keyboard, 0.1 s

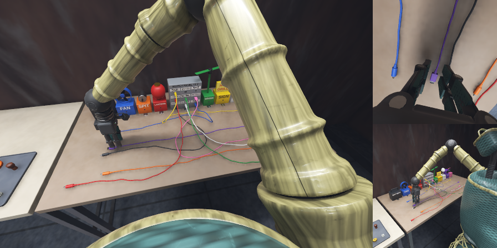R -333 546 443, -6 100 -1, 20 0 -98, 29. Base. Head -13 44. Camera 590, 0 70 71, 100 0 0

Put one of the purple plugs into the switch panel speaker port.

> f7
